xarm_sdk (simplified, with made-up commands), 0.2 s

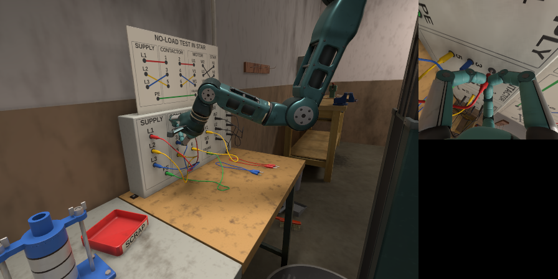R 565 129 216, 87 -34 -35, 22 -37 90, 7, tips 0 -13 136, 7 4 134, -12 7 135. Base. Camera 47 667 381, 56 -79 -27, -82 -57 -4
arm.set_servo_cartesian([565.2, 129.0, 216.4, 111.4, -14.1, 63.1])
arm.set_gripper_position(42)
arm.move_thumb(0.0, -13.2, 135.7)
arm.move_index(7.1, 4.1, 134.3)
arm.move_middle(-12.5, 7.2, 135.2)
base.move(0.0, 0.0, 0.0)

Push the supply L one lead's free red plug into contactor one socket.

arm.set_servo_cartesian([568.7, 128.2, 216.3, 111.4, -14.1, 63.1])
arm.set_gripper_position(0)
arm.move_thumb(-1.0, 2.3, 122.2)
arm.move_index(-0.4, -1.4, 129.4)
arm.move_middle(5.5, -8.3, 114.2)
base.move(0.1, 0.0, 0.0)
